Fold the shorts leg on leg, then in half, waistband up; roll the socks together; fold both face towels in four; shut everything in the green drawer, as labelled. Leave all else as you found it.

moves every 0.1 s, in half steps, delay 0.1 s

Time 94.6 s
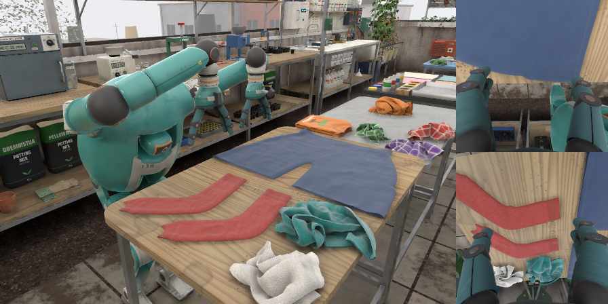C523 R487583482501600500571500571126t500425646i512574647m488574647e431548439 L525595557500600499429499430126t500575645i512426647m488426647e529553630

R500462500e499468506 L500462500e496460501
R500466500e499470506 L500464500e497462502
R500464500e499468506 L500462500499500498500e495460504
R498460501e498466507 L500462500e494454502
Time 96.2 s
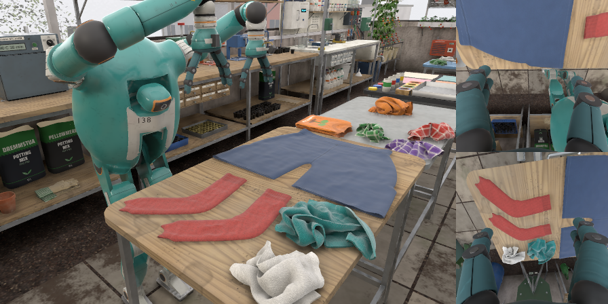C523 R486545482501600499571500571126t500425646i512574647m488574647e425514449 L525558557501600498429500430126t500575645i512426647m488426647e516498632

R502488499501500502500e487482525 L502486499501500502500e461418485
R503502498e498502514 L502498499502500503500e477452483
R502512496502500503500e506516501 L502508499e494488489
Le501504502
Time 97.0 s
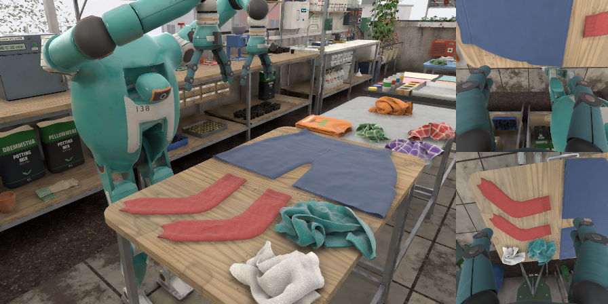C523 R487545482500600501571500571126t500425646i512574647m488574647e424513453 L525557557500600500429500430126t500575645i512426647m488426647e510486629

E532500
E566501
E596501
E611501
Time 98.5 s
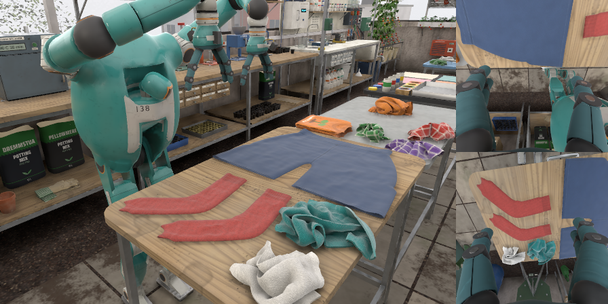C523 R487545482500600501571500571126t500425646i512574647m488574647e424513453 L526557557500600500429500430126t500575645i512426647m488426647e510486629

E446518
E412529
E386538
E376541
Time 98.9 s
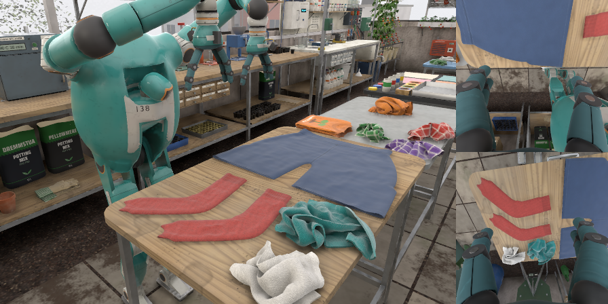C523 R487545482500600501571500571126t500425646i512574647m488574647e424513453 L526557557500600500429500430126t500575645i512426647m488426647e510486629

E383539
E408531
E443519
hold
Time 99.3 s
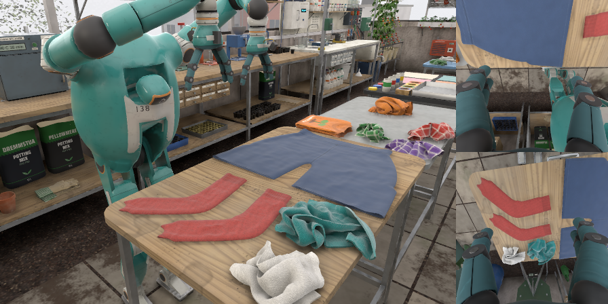C523 R487545482500600501571500571126t500425646i512574647m488574647e424513453 L526557557500600500429500430126t500575645i512426647m488426647e510486629

hold
hold
hold
hold
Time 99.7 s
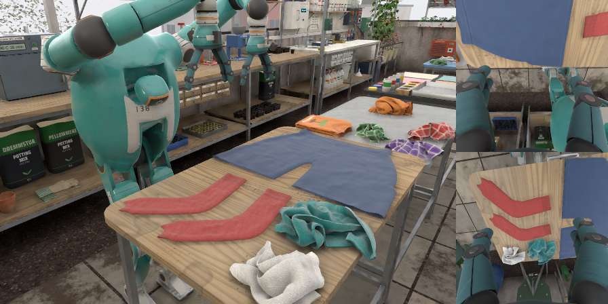C523 R487545482500600501571500571126t500425646i512574647m488574647e424513453 L526557557500600500429500430126t500575645i512426647m488426647e510486629

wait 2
B501502501
B503506502
B505511503
B506515505
B508519506
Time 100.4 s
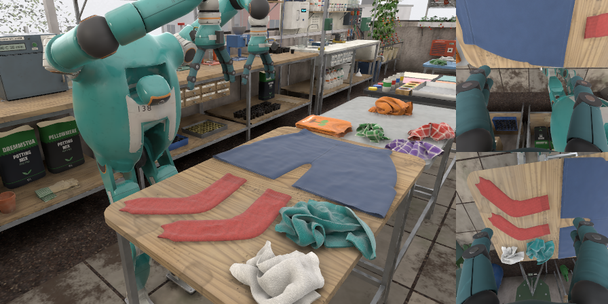C523 R491545484500600501570500571126t500425646i512574647m488574647e430513455 L529556559500600500429500429126t500575645i512426647m488426647e514486632

B510523507
B512527508
B513529509
B514532510
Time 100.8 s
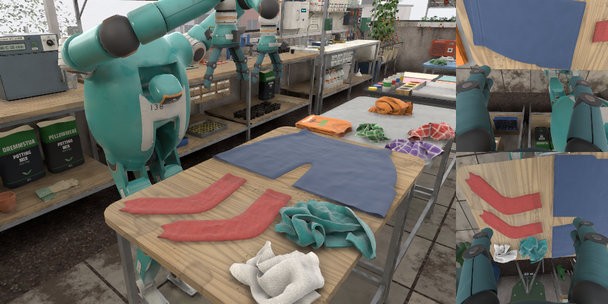C523 R503545490500600501568500573126t500425646i512574647m488574647e443513460 L539556566500600500431500428126t500575645i512426647m488426647e524486639

B514534511
B515536511
B516537512
B516537512
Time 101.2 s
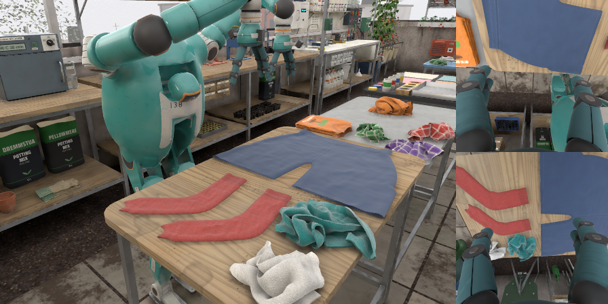C523 R521545499500600501566500575126t500425646i512574647m488574647e463513468 L554556577500600499433500425126t500575645i512426647m488426647e537486649

B516537512
B516537511
B515536511
B514534511
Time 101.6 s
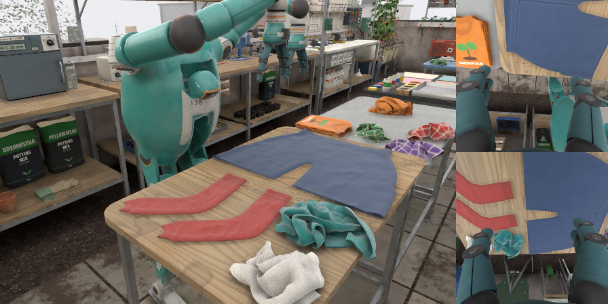C523 R539545510500600501563500578126t500425646i512574647m488574647e482513476 L570557589500600499436500423126t500575645i512426647m488426647e550486660

B514533511
B513530510
B512527508
B510524507
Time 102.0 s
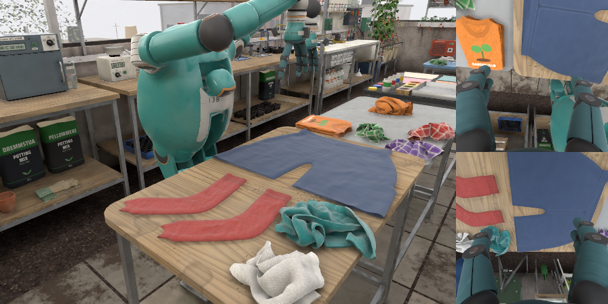C523 R555545520500600500561500580126t500425646i512574647m488574647e498513484 L584557600500600499439499421126t500575645i512426647m488426647e560486670

B508520506
B507516505
B506511504
B504507503
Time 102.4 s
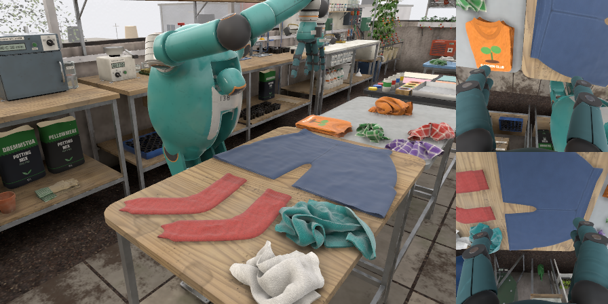C523 R564545526500600500559500581126t500425646i512574647m488574647e507513488 L591557606500600499440499420126t500575645i512426647m488426647e566486676

hold
B500501500
hold
B501502500
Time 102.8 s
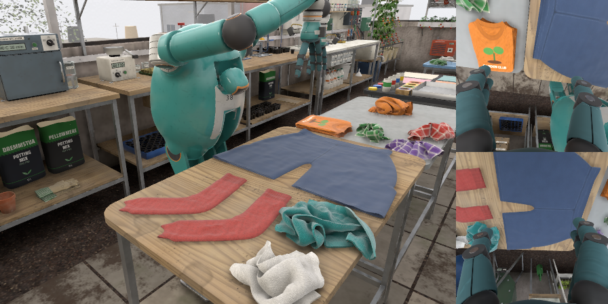C523 R565545527500600501559500581126t500425646i512574647m488574647e508513489 L592556607500600500440500420126t500575645i512426647m488426647e566486676

B501503501
B502504502
B502505502
B502506501
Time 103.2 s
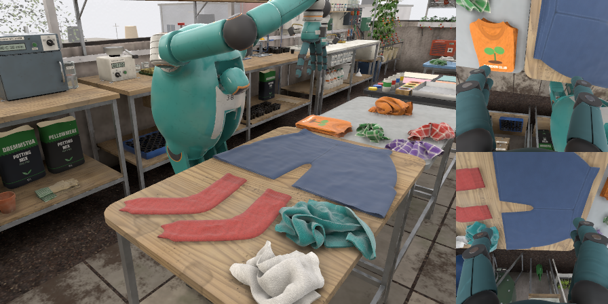C523 R567545528500600501559500581126t500425646i512574647m488574647e510513490 L594557608500600500441500420126t500575645i512426647m488426647e568486677

B503506501
B503506502
B503507503
B503508503
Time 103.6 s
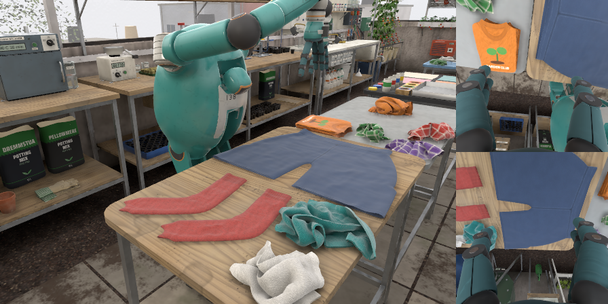C523 R570545530500600501558500581126t500425646i512574647m488574647e513513492 L596557610500600500441500419126t500575645i512426647m488426647e570486680

B504508503
B504509502
B504509502
B504509503
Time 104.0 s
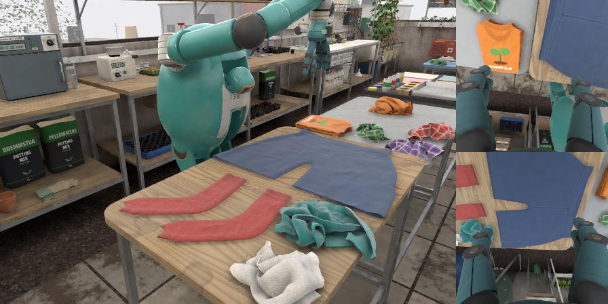C523 R574545533500600501558500582126t500425646i512574647m488574647e517513494 L599557613500600500442500419126t500575645i512426647m488426647e573486682

B504510504
B504510503
B504510503
B504510503
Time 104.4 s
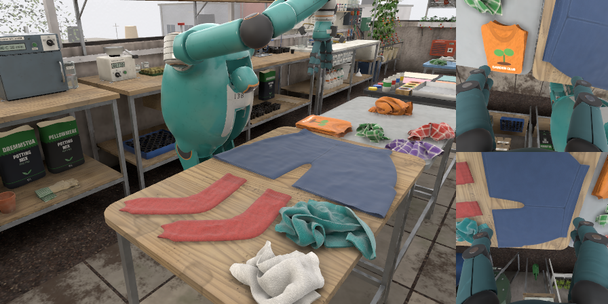C523 R578545536500600500557500582126t500425646i512574647m488574647e522513497 L603557617500600499442500418126t500575645i512426647m488426647e576486686

B504509503
B505509503
B504509503
B504509503
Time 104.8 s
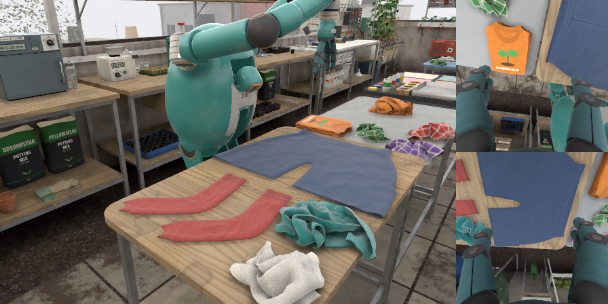C523 R583545539500600500556500583126t500425646i512574647m488574647e527513500 L607556620500600499443500418126t500575645i512426647m488426647e579486689

B504509503
B504508502
B503508502
B503507502
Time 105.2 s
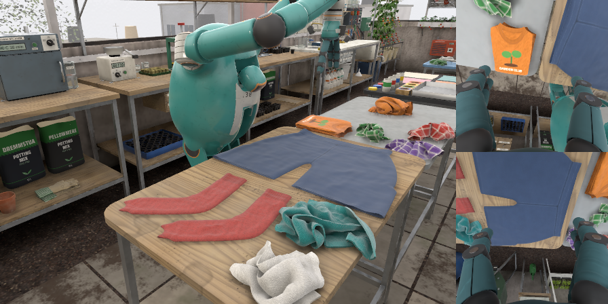C523 R587545542500600500555500583126t500425646i512574647m488574647e531513502 L610557624500600499444500417126t500575645i512426647m488426647e582486692

B503507502
B502506502
B502505502
B502504502
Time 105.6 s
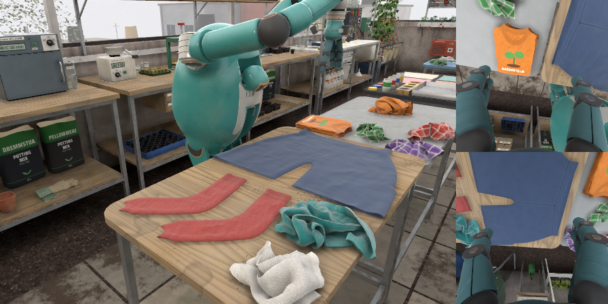C523 R590545545500600500555500584126t500425646i512574647m488574647e535513504 L613557626500600499444499417126t500575645i512426647m488426647e583486694

B502503501
B501503501
hold
hold
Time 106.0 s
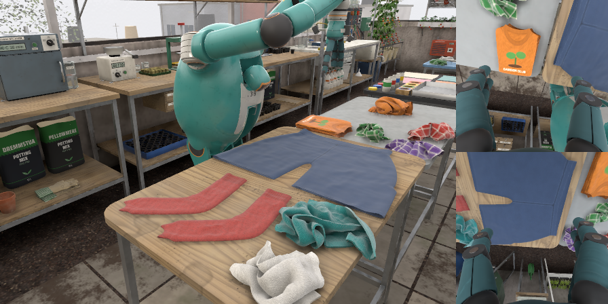C523 R591545546500600501555500584126t500425646i512574647m488574647e536513505 L614557627500600500445500417126t500575645i512426647m488426647e584486695

hold
hold
hold
hold
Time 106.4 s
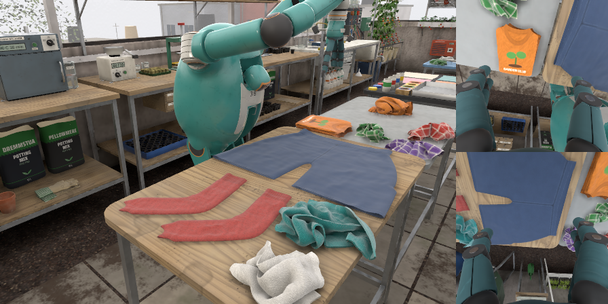C523 R591545546500600501555500584126t500425646i512574647m488574647e536513505 L614557627500600500445500417126t500575645i512426647m488426647e584486695

hold
hold
hold
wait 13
R503516498501500502500e512526497 L502514499501500502500e506506494
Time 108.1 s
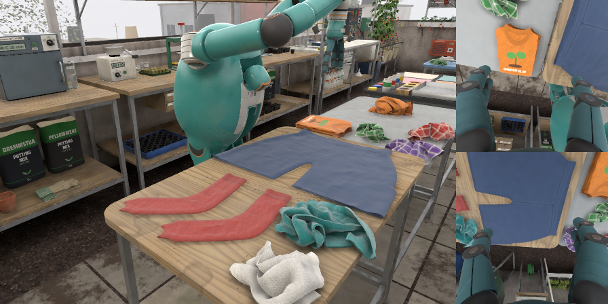C523 R591545546500600500555500584126t500425646i512574647m488574647e536513505 L614557627500600500445500417126t500575645i512426647m488426647e584486695

R505540497502500503500e528566489 L503534498502500503500e517526494
R505558497503500505500e537586480 L504552499502500503500e528554503
R503552498e530568476 L503550501e529574515
R498538501e521544477 L498542501e528582520
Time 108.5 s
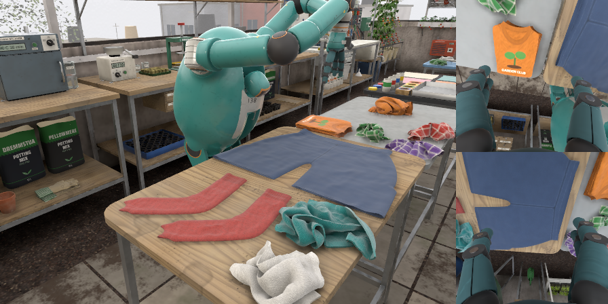C523 R593556545497600503555500584126t500425646i512574647m488574647e542528501 L615567627497600501445499417126t500575645i512426647m488426647e589496695

R493526504498500497500e516532480 L497532502e526586521
R495516503498500497500e515526486 L497522502498498497500e528594520
R497502502498500497500e512512492 L498504501e520574516
R498492501 L498496501499500498500e506530506
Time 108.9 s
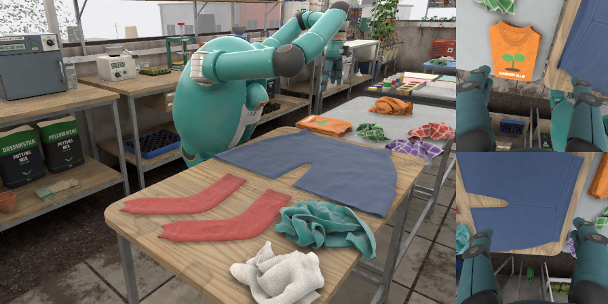C523 R592560546499600501555500584126t500425646i512574647m488574647e545534498 L614572627499600499445499416126t500575645i512426647m488426647e595515699

hold
R498500501500500500500
hold
hold
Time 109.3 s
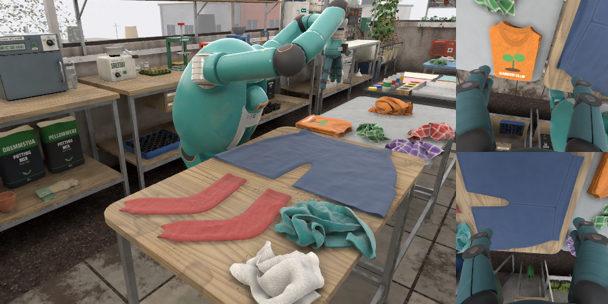C523 R591559546500600501555500584126t500425646i512574647m488574647e545533498 L614572627500600499445499417126t500575645i512426647m488426647e594515700

L503500501
L507498500497496499500
L516498499493488500500
L528498499491482501500
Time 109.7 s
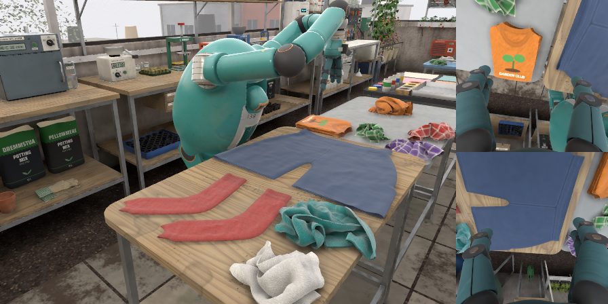C523 R591559546500600501555500584126t500425646i512574647m488574647e545533498 L615571627500600497448497414126t500575645i512426647m488426647e595517701

L539500501488476503500
L548502500483470504500
L554504498480464506500e515550512
L561508498479460509500e518556510
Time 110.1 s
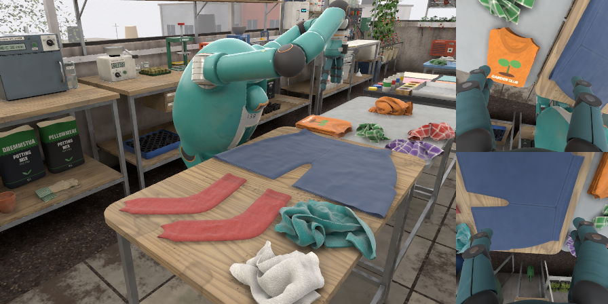C523 R591560546500600501555500584126t500425646i512574647m488574647e545533498 L626571627498599485469485406126t500575645i512426647m488426647e597526703

L567516492480458510500e527566501
L571524487481456515500e534572490
L571534477482454519500e537574480
L567544468484454523500e539578468
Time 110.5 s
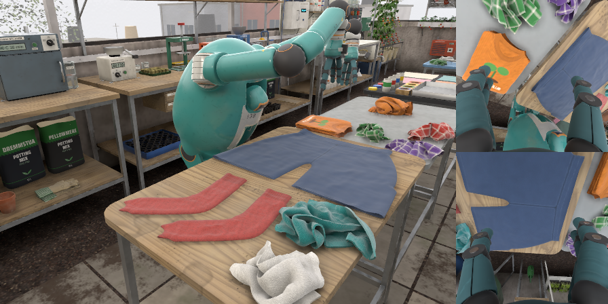C523 R591560546500600501555500584126t500425646i512574647m488574647e545533498 L641576623494595469504469405126t500575645i512426647m488426647e604541701

L564550456488456525500
L559560440491458527500
L548562423497462528500
L538564408501466528500
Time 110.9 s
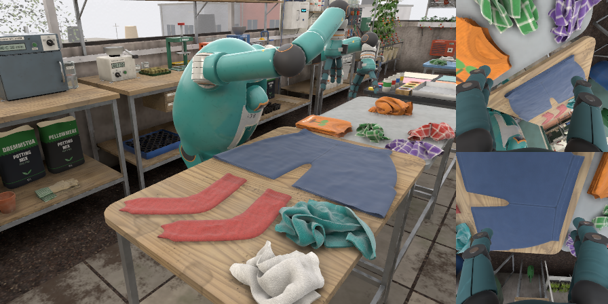C523 R591560546500600500555500584126t500425646i512574647m488574647e545533498 L653588610485590460540468414126t500575645i512426647m488426647e615556688

L528562396508470526500e546540398
L518556388514474522500e540522390
L507546386518476517500e534510384
L498536384522478512500e526500378
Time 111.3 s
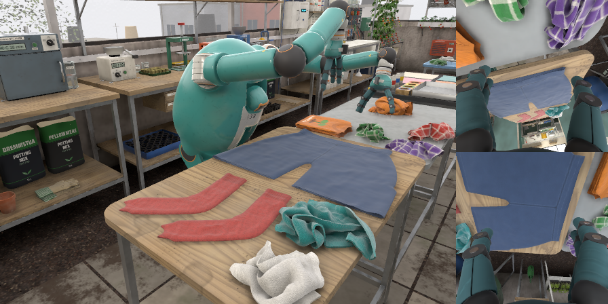C523 R591559546500600500555500584126t500425646i512574647m488574647e545533498 L657600585477591465561485422126t500575645i512426647m488426647e624562663

L492530388525480505500e517490379
L490518397525482498500e507480386
L488510405526484495500e500474390
L487500415525484491500e493468397
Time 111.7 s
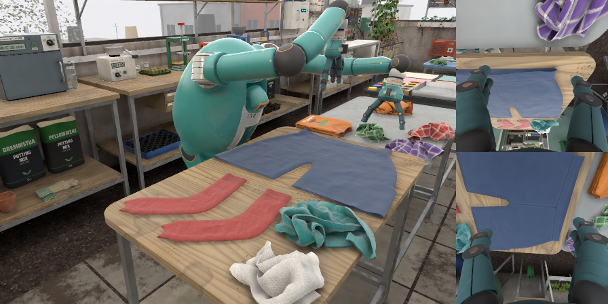C523 R591560546500600501555500584126t500425646i512574647m488574647e545533498 L655604563479596480571501430126t500575645i512426647m488426647e626558637

L489492428522484486500e490466411
R500498500 L492484436520486482500e485464422
L493486449518488484500e481470431
L494482458515490486500e480474444
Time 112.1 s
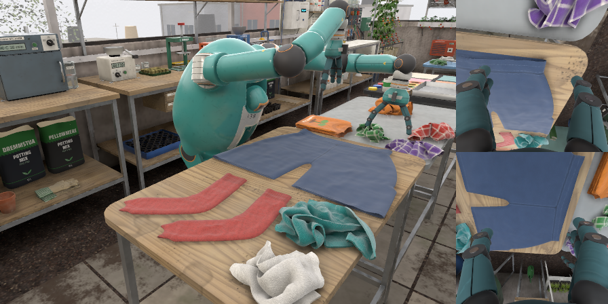C523 R591560546500600501555500584126t500425646i512574647m488574647e545533498 L653602549492600494579503438126t500575645i512426647m488426647e623551619

L495482467508492487500e485476459
L497490478508494490500
L501490487505496492500
L501496494
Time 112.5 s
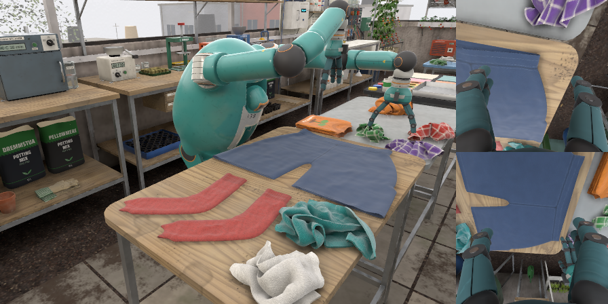C523 R591560546500600501555500584126t500425646i512574647m488574647e545533498 L652599544500600500582500442126t500575645i512426647m488426647e620547611

hold
hold
R501502490500498500500t500501500i500499500m500499500 L499502498t500499500i500501500m500501500
R500504478500496500500t500505502i500496501m500496501e485490484
R500504471500496500500t500502500i500498500m500498500e480482480 L500504500t500495502i500504502m500504502
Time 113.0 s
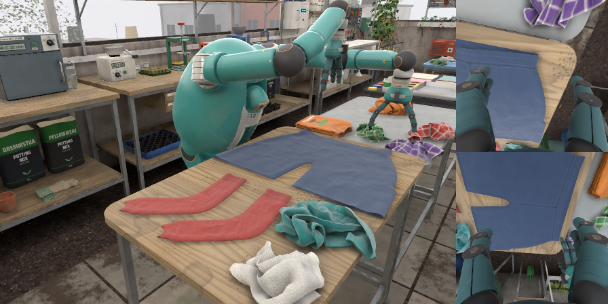C523 R591560545500600501554500584126t500426646i512573647m488573647e544533496 L652599544500600500582500442126t500575646i512427647m488427647e620547611

R500502471500496500500t500505502i500496501m500496501e478478481 L500504500t500497500i500503500m500503500
R501506468500494500500t500501499i500499499m500499499e477480479 L498506501t500494502i500505501m500505501
R501506466500494500500t500504501i500496501m500496501e475476480 L500504500t500499499i500501499m500501499
R503510460500494500500t500500498i500499499m500499499e474484479 L500506500t500497501i500502501m500502501
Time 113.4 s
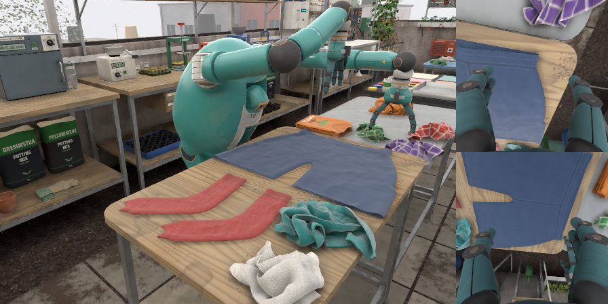C523 R591561538499600501550500586122t500430647i512569647m488569647e539528492 L652600544500600500582500442122t500570647i512431648m488431648e620548611

R503506457500492500500t500503501i500497501m500497501e472482480 L500502500t500489502i500508502m500508502
R503512453500492500500t500512503i500491502m500491502e472484480 L498510501t500499500i500499500m500499500
R502512448499492498500t500503499i500497499m500497499e470482479 L501508502t500495501i500505501m500505501
R503516443500490500500e467484479 L500508500t500504498i500498498m500498498
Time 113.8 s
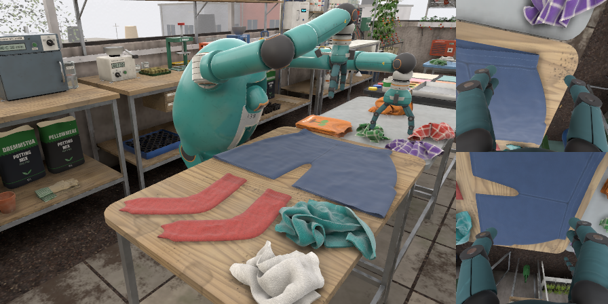C523 R592563528500600500545500589110t500437648i512564648m488564648e532524487 L652601544500600500582500442113t500564648i512434648m488434648e620549611

R503520438500488500500t500497497i500500498m500500498e470490479 L500510500t500500498i500505498m500505498
R504522433500488500500t500501499i500497499m500497499 L500510500t500500498i500500498m500500498
R505526430500488500500t500504500i500495500m500495500 L500510500t500497499i500505499m500505499
R506528429499486498500t500505500i500495500m500495500 L502508499t500496500i500504500m500504500
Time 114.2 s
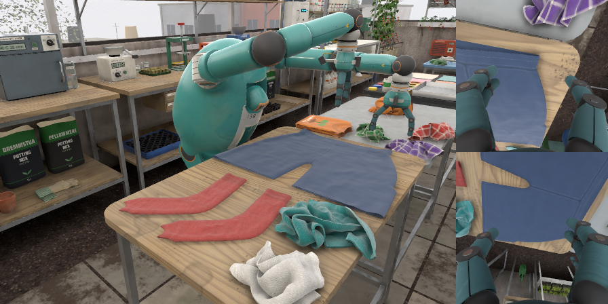C523 R593568514499600501537500593108t500436646i512561647m488561647e527525482 L652603544500600500582500442110t500564646i512437647m488437647e620550611

R506532429499484498500t500508500i500495500m500495500 L500512500t500493500i500505500m500505500
R506536425500484500500t500509500i500495500m500495500 L500514500t500492500i500505500m500505500
R506538425500486500500t500509500i500495500m500495500 L500512500t500491500i500508500m500508500
R508540425498486501500t500507500i500495500m500495500 L500512500t500493500i500505500m500505500
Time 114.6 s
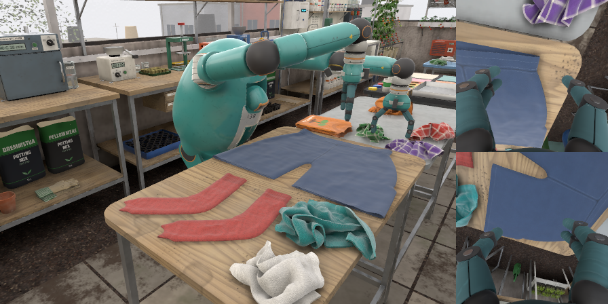C523 R594575498500600501526499596093t500445646i512555646m488555646e523531479 L652606544500600500582500442097t500557646i512443647m488443647e620551611

R508542428497484499500t500506500i500491500m500491500 L500512500t500494500i500508500m500508500
R509544430499484498500t500506500i500495500m500495500e493518493 L500512500t500494500i500505500m500505500
R509544430500484500500t500506500i500492500m500492500e498516497 L500512500t500494500i500508500m500508500
R511542436500484500500t500506500 L500512500t500494500i500505500m500505500
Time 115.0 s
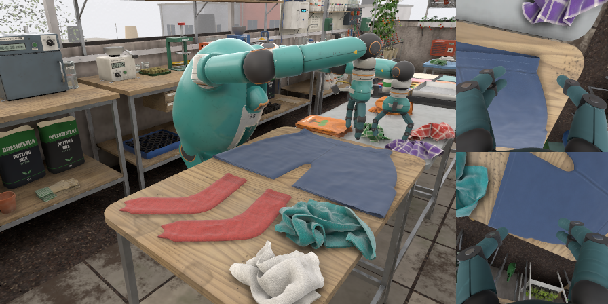C523 R596584482500600500515500599078t500453646i512548646m488548646e522535477 L652608544500600500582500442081t500549646i512451647m488451647e620552611

R510546439500484500500t500506500i500491500m500491500 L498514501t500494500i500505500m500505500
R509542441499486498500t500506500i500495500m500495500 L500510500t500494500i500505500m500505500
R508540447499488498500t500504500i500495500m500495500 L500508500t500494500i500505500m500505500
R509540451499490498500t500504500i500495500m500495500 L500510500t500497500i500505500m500505500
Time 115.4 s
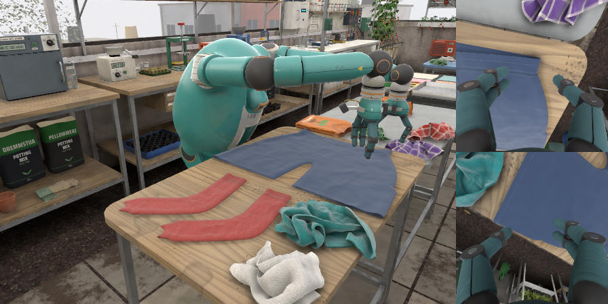C523 R597594468500600501503499600064t500460646i512540646m488540646e525540478 L652611544500600500582500442068t500542646i512457647m488457647e620554612

R509538456497492499500t500505500i500495500m500495500 L500510500t500496500i500505500m500505500
R507538460498494501500t500505500i500495500m500495500 L500508500t500495500i500505500m500505500
R509538466500494500500t500505500i500495500m500495500 L500508500i500505500m500505500
R506536470499494498500t500504500i500495500m500495500 L500508500t500495500i500505500m500505500
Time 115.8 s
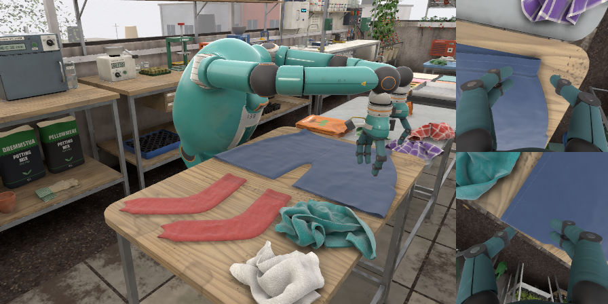C523 R599602459499600500497500600054t500465646i512535646m488535646e529545480 L652613543500600500582500442057t500537646i512463647m488463647e620555611

R507534474t500507499i500495500m500495500 L500506500t500495500i500505500m500505500
R506530477500496500500t500515496i500489498m500489498 L500504500i500505500m500505500
R506528480t500503500i500498500m500498500 L500506500t500493498i500505499m500505499
R505524482500498500500t500505499i500495499m500495499 Lt500486496i500511498m500511498
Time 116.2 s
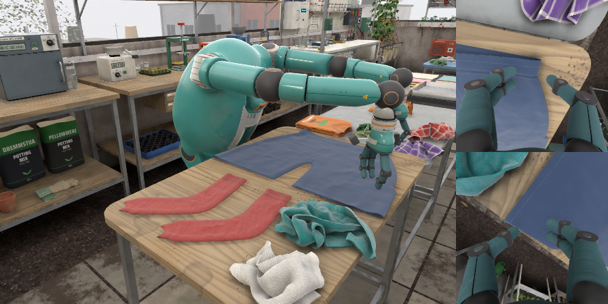C523 R600610453500600500494499600035t500475644i512527646m488527646e533549484 L652614544500600500582500442047t500532646i512468647m488468647e620555611

R505520485499498498500t500495502i500502501m500502501 L500502500t500497500i500502500m500502500
R505520485t500496501 L500502500t500496500i500504500m500504500
R504518488498498501500 L500504500t500506502i500498501m500498501
R503510493
